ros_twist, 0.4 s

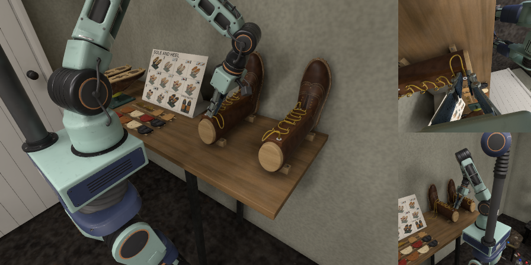R 398 -101 166, 0 46 -89, -100 -1 -1, 14. Base. Camera -147 -558 534, 60 59 -54, 66 -75 -8

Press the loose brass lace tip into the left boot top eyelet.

twist: {linear: {x: 0.000, y: -0.029, z: -0.016}, angular: {x: 0.85, y: 0.01, z: 0.00}}
gripper: {position: 0.014}
cmd_vel: {linear: {x: 0.000, y: 0.000}, angular: {z: 0.000}}
